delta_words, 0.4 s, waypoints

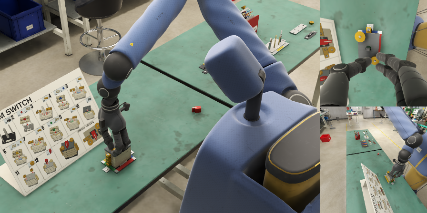R -167 1132 1208, 0 100 -1, 72 -1 -70, 9, tips 0 -16 176, 15 15 177, -15 16 178. Base. Camera 1236, 0 62 79, 100 0 0

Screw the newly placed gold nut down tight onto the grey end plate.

R right 2 down 2 away 1 cw 46 close 9t500503499i500498499m500497499 B500500500
